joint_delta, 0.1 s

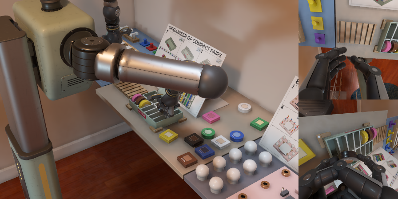R joints 83 51 -111 120 -35 -4 67, 428 -66 91, 6 57 -82, 10 81 57, 48, tips 0 -35 139, 23 -44 48, 0 31 148, -23 -45 45. L joints 116 59 -125 129 -73 2 -113, 405 292 167, 0 0 -100, 1 -100 0, 10, tips 0 15 145, 23 -13 147, 0 -13 147, -23 -13 146. Torso joints 775. Base. Camera -322 -1212 1020, 43 72 -55, 85 -53 -3

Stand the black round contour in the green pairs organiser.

R467498529487512534640485t500505499i500501500m500486497r500500499 L500500500500500500500499t500499500i500500500m500500500r500500500 B500500500
